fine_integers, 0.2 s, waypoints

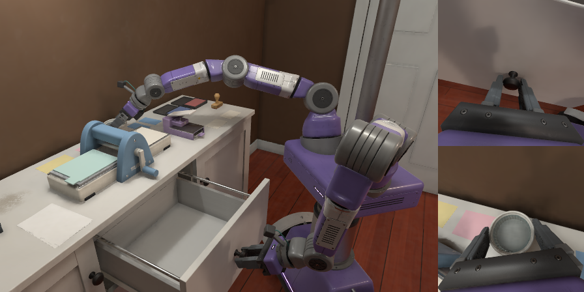R 766 -395 845, 71 -22 -67, -30 -96 0, 88. L 433 203 656, 65 -57 -50, -66 -75 1, 35. Camera 660 824 1352, -22 -86 -47, -97 25 0
76591,-39534,84507,27319,-4126,12165,8809,43316,20317,65560,22941,-8550,13226,3467

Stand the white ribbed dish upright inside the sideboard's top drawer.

76493,-39510,85256,27311,-4140,12177,7812,43350,20472,65559,23083,-8399,13308,18
